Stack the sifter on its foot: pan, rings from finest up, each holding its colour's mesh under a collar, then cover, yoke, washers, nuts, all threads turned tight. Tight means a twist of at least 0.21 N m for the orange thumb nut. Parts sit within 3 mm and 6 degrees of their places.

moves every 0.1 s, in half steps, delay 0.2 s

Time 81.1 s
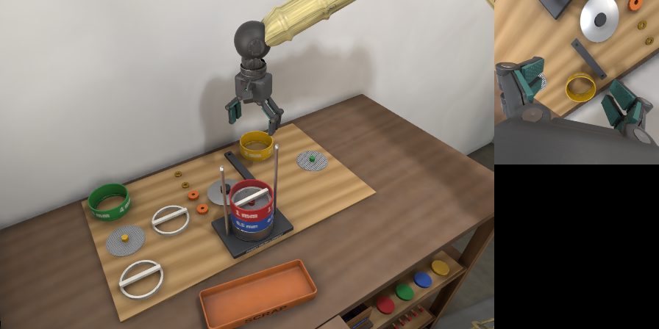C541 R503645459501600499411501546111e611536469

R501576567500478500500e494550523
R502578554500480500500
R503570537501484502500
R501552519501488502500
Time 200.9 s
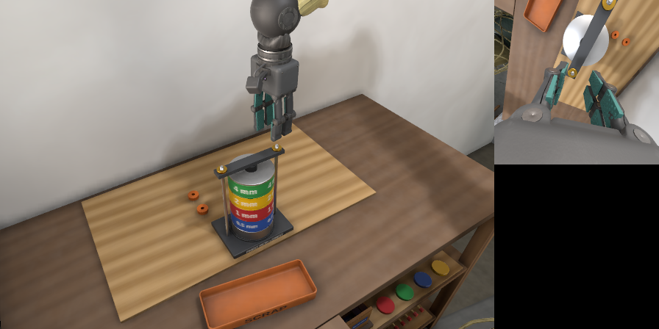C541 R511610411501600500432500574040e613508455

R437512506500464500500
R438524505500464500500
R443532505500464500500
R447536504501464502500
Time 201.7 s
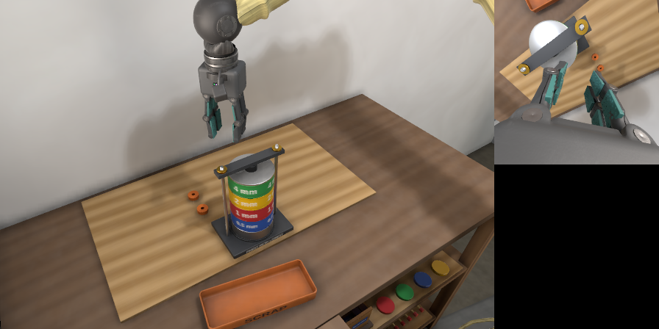C541 R486616414502600500404501528043e591520456

R462550504499464503500e459538504
R462552504501464502500
R468556502501464502500
R469560501501464502503
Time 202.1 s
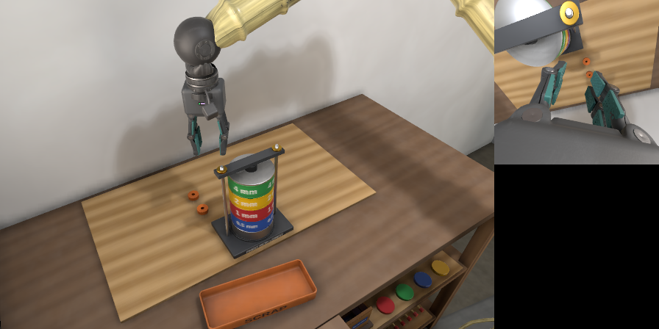C541 R476627415502600500400502500046e581528456

R477560501498466501500
R479560502498466501500
R484562501501464502500
R490564499501464502500
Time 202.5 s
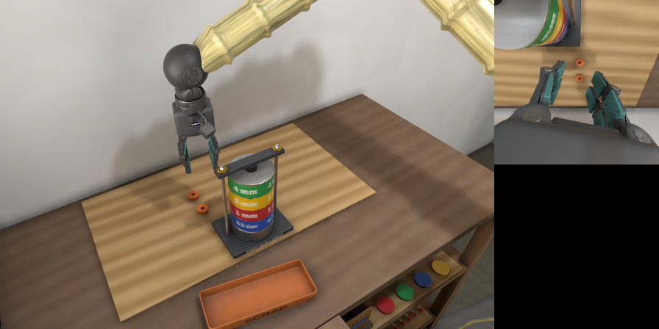C541 R469642416502600500404502471049e571540457

R494568499500472500500e479536505
R498576501e478532500
R500572500e480528499
R502554499e488520501
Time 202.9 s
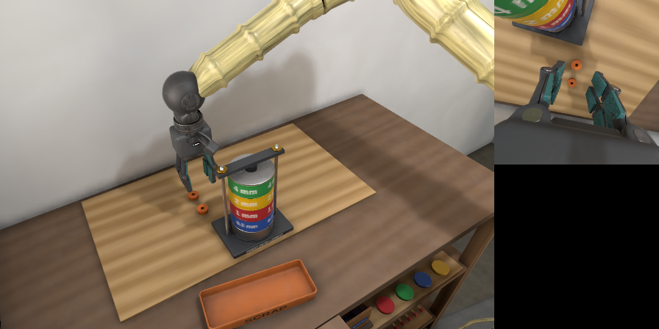C541 R467654416502600500413502450049e567546458

R502530499499500503500e493512500
R501512497
hold
hold
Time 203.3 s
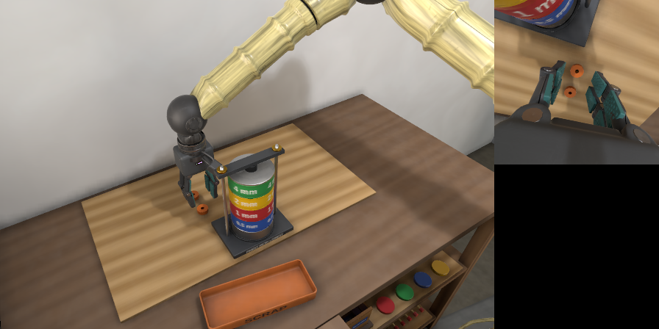C541 R467667416501600500414501449049e564551458

R500500500
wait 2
R502520499
R502540499
R500552500
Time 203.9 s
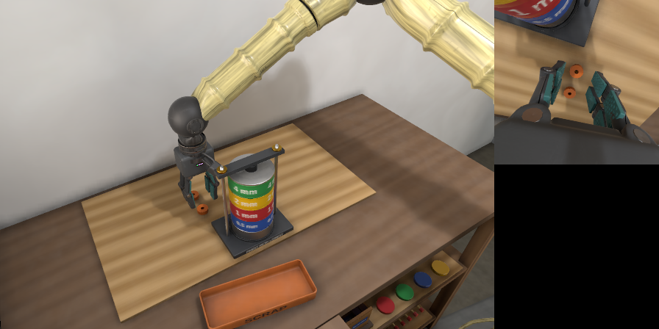C541 R467667416501600500414501449049e564551458

R498546501
R502534499
R502520499
R499512498
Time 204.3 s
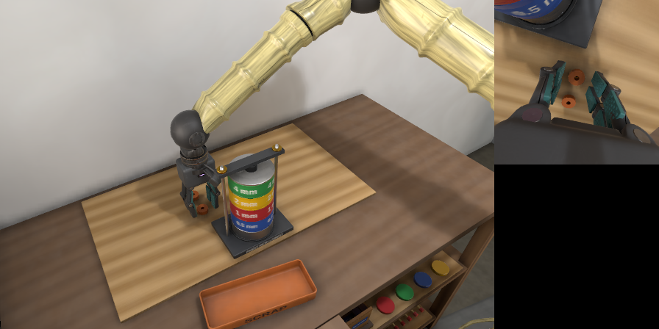C541 R467677416501600500414501449049e561556457

R499506498
R502502499
R502500499500500500466
hold
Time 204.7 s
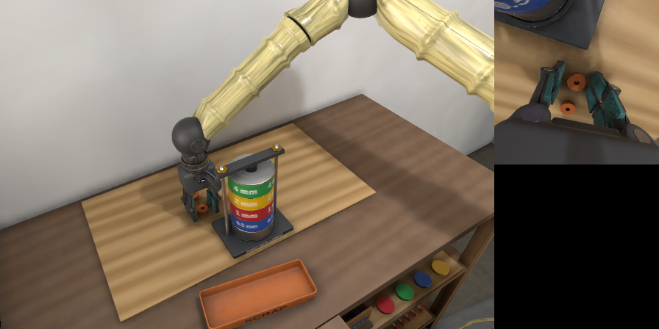C541 R467680416501600500414501449049e560558457

hold
hold
R500494500
R500466500
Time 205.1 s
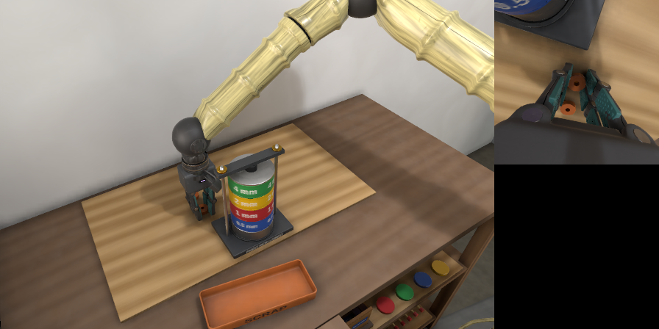C541 R467680416501600500414501449025e560558457

R502436499
R501410497e524456500
R501396497500498500500e528450498
R501398497502490499500
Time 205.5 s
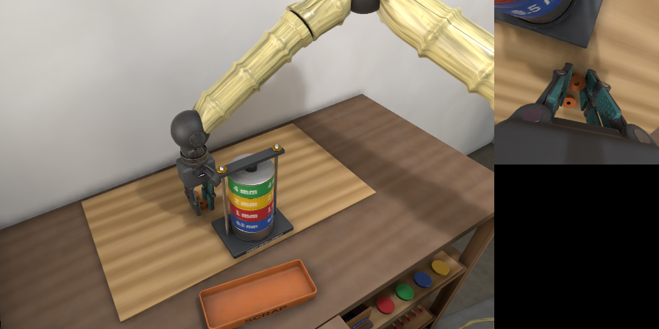C541 R467674416501600500414501449024e562555458

R502406496501480497500
R504410495499470498500
R508414490500464500500
R512416485500464500500
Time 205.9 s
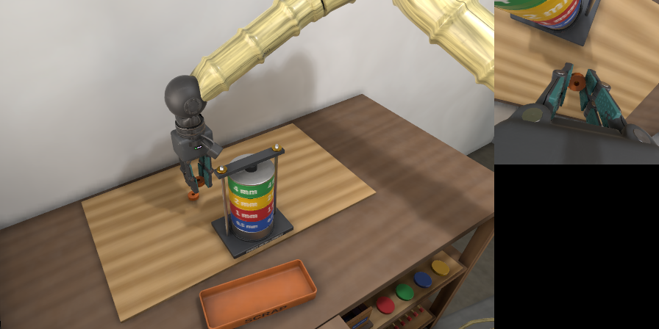C541 R467652416501600500418501443024e568545458

R514418481502464499500
R516420477502462499500
R518422473499462498500e521474498
R521422471499464498500
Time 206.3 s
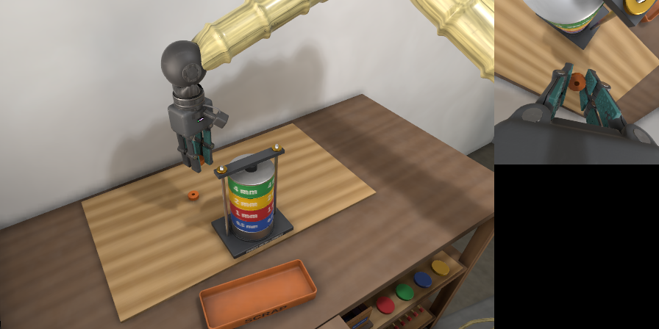C541 R470634413501600500436501423024e574540460

R525424469500464500500
R529428464500462500500
R533434459500462500500
R537452451501464497500
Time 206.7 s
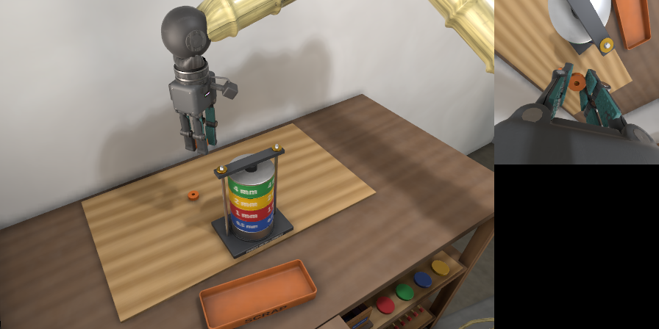C541 R474617407501600500460500408024e579535460

R542480448501464497500
R533520459500464500500
R519554475500466500500
R508560490499476498500
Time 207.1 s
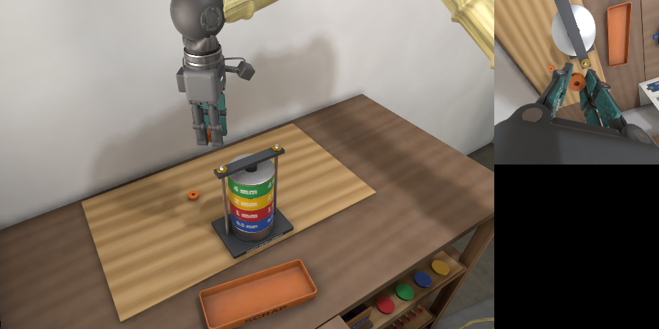C541 R482607397501600501487501401024e582532460

R502546496499486498500
R501522497498492501500
R501508497
R502502499
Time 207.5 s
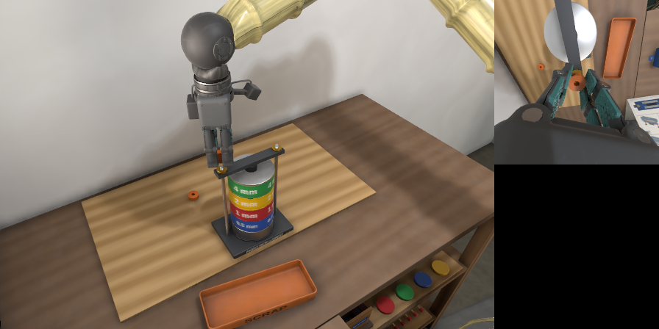C541 R485618394502600501506501400024e580536462

hold
hold
hold
R500504500
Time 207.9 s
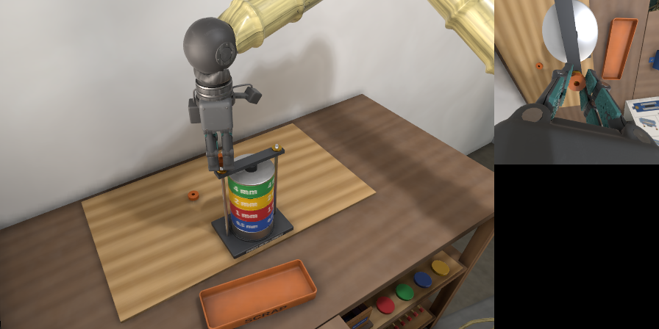C541 R485619394501600500508500400024e580537462

R500508500
hold
R499502498
hold
R501502497
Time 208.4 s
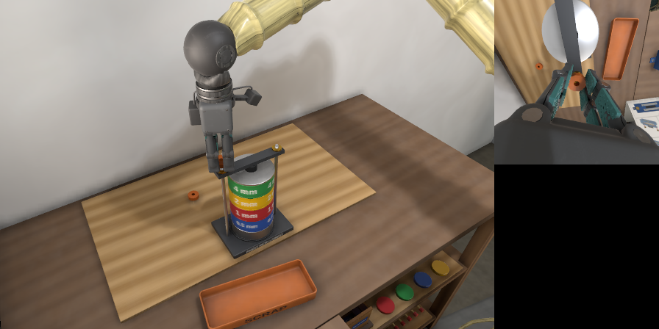C541 R485620394501600500508500400024e580538463

R502502499
hold
R500502500e499494496
R500504500
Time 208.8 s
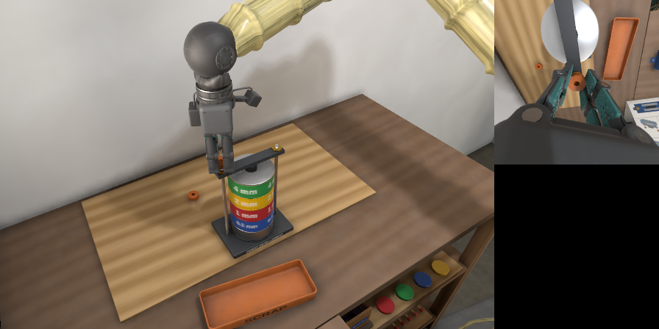C541 R485621394501600500508500400024e580538463

hold
hold
hold
R500500500502508499500
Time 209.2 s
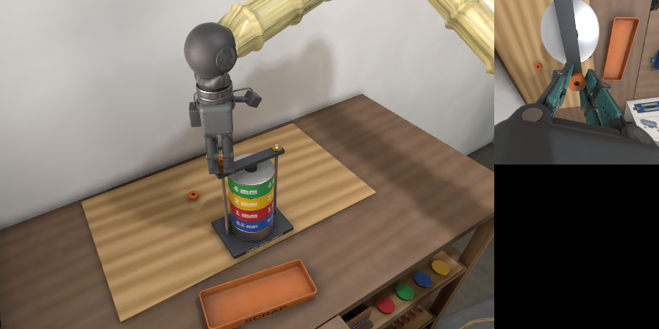C541 R485621394501600500508500400024e580537462

R500500500502544499500
R500500500502584499500
R500500500502602499500
R500500500502606499500
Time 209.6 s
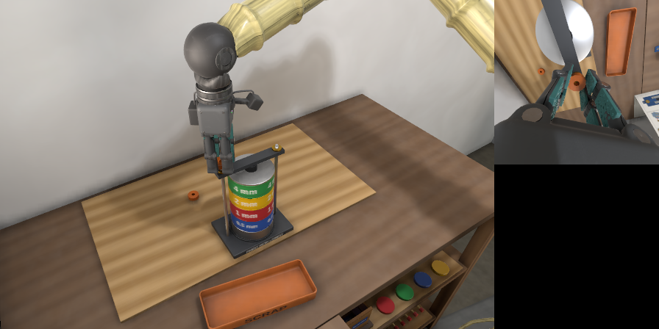C541 R485621394501600500485500401024e580536461

R500500500502608499500e505456468
R500500500500610500500
R500500500500610500500e505452461
R500500500500610500500
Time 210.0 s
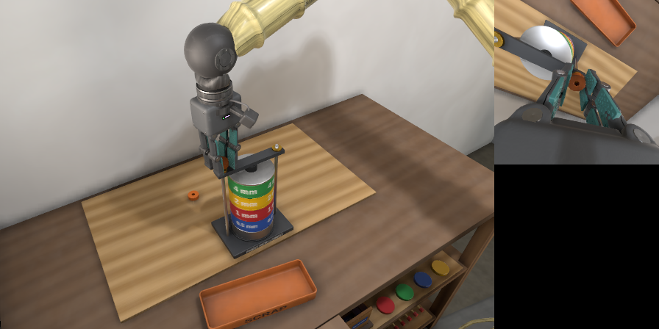C541 R485621394501600500418501442024e581528456

R500500500500610500500
R500500500500610500500e504450449
R500500500500610500500
R500498500500612500500e502448438
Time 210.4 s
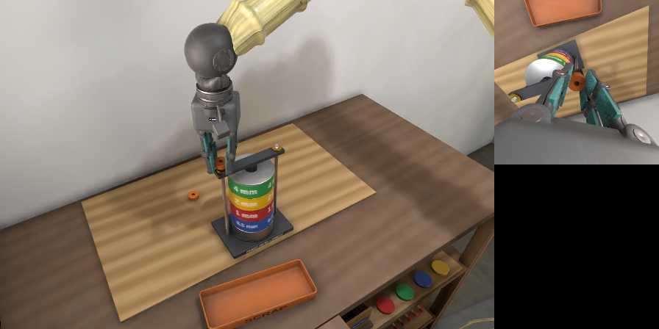C541 R485621394501600500402501521024e582518448

R500498500500612500500
R500498500500610500500e500450428
R499498498500610500500
R499498498500610500500e497456417
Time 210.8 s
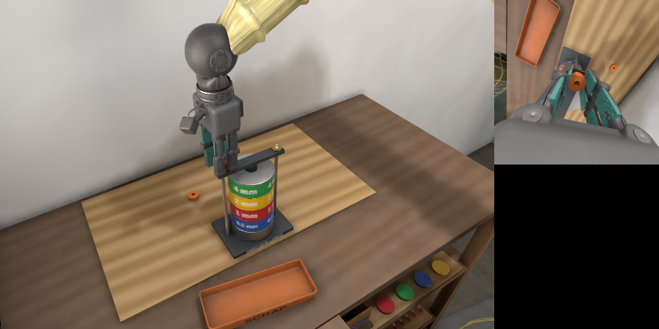C541 R485621394501600500451500587024e583507435

R500498500500610500500
R500498500500610500500e496462408
R500498500500610500500
R499498498500610500500
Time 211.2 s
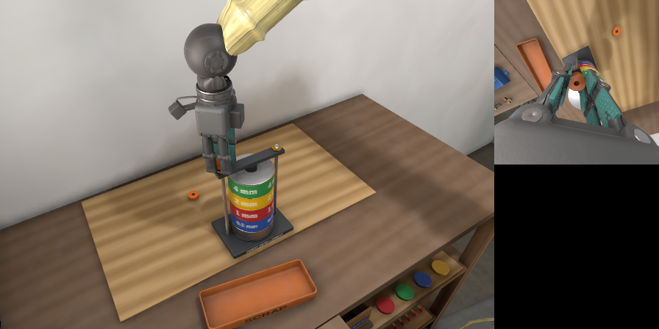C541 R485621394501600500531499595024e583497418

R498498501500608500500e495480431
R498498501501604502500e498490465
R498498501501600502500e502496492
R498498501500600500500e502498499
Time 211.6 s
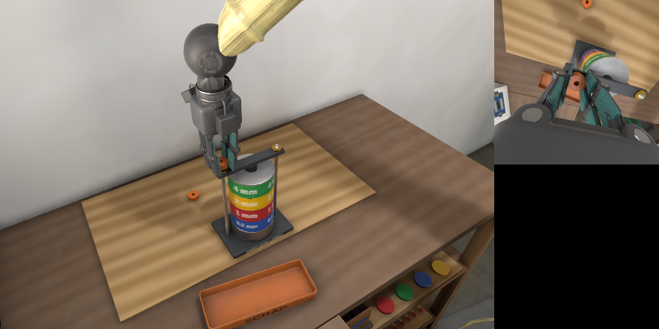C541 R485621394502600500591499542024e581492400

R498498501501600502500e502498499
R499498498501600502500e503500501
R497498499501600502500e501500502
R497498499501600502500e502498499
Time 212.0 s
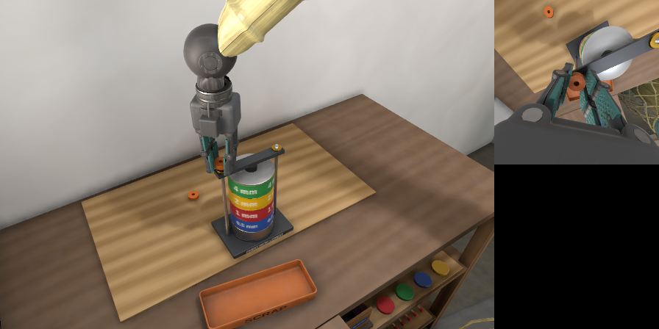C541 R485621394502600500595499468024e581491398

R497498499501592502500e502498499
R498498501501558502500
hold
R497496499501502502500
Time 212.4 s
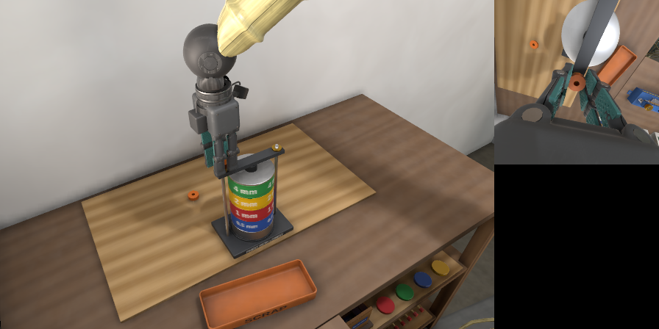C541 R485621394502600500552499415024e581492399

hold
R498498501501498502514
hold
R499498498
hold
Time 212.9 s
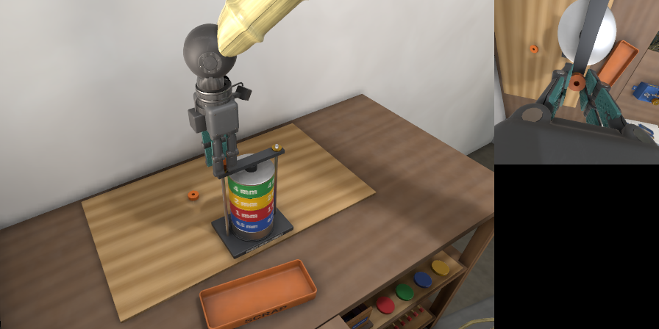C541 R485621394502600500549499413026e581491398

R502498499500492500500
R500498500500456500500
R500500500500418500500
R501502502500400500500
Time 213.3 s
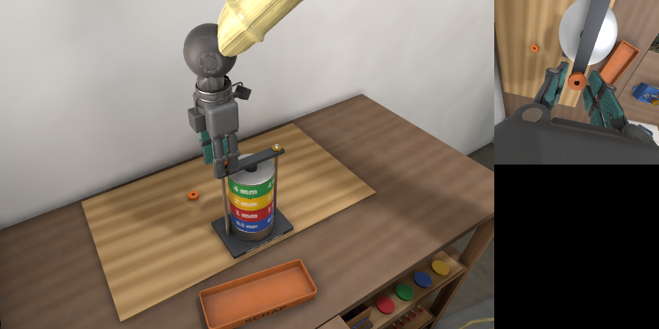C541 R485621394501600501551500414039e581491398

R500502500500396500500
R501500497500396500500
R501498497500398500500
R502500499499398498500
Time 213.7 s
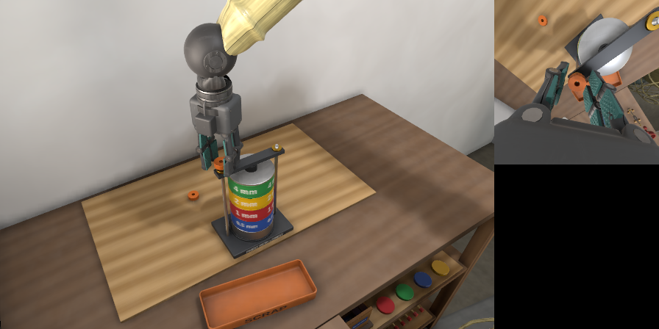C541 R485621394501600501594499466039e582497416

R501500502499396498500
R500502500500396500500e498544564
R499500498500396500500
R501500497500396500500
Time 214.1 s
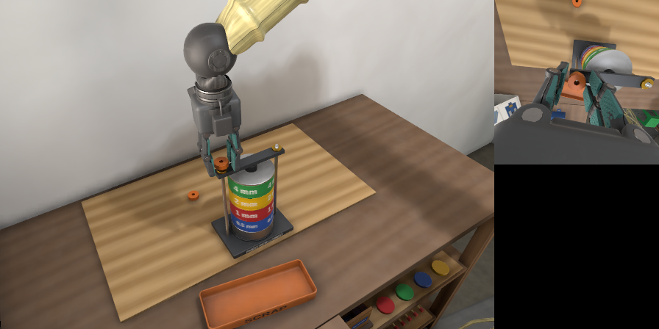C541 R485621394501600500590499543039e583507434

R502500499500398500500
R501500502500398500500
R500500500500396500500
R501500497500396500500
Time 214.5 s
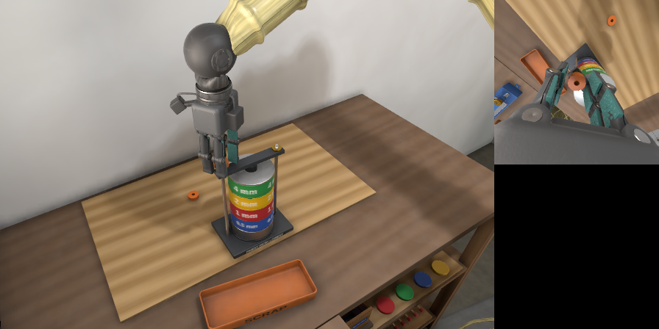C541 R485621394501600501534499594039e582516446

R501500497500396500500
R502502499499396498500
R500502500499396498500e495536525
R499500498500396500500
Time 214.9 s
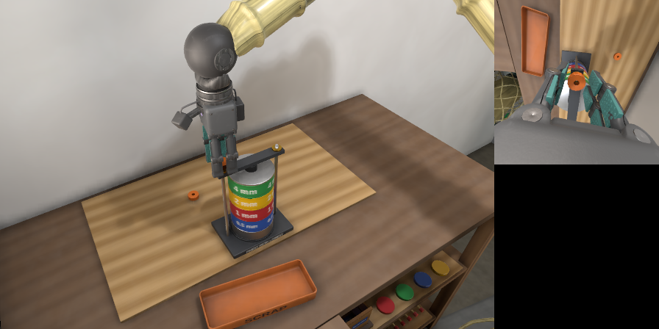C541 R485621394501600501457500590039e581527455

R501500497500396500500
R502500499500398500500
R500500500500396500500
R500500500500396500500
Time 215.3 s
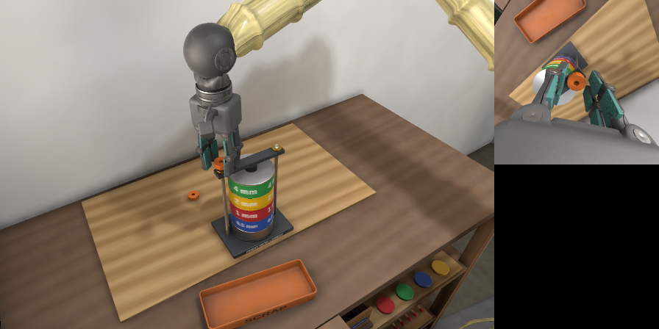C541 R485621394501600500406501534039e580534460

R501500497500396500500
R501500497500396500500
R500500500500396500500
R500500500500396500500
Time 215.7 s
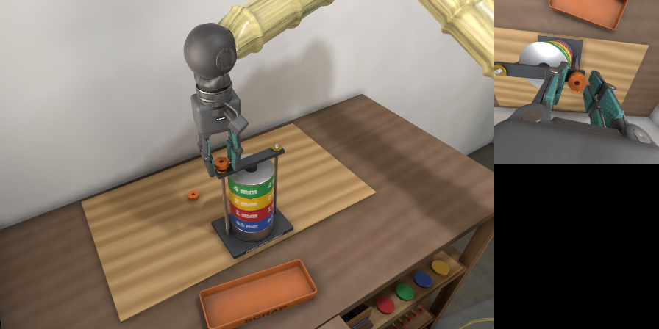C541 R485621394501600501410501457039e579542465

R499500498500404500500
R502500499500440500500
hold
hold
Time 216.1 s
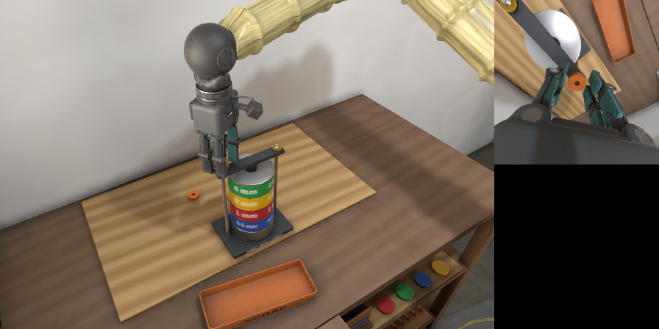C541 R485621394501600500464501407038e578548467

R499500498500500500500
hold
hold
R502498499500500500476
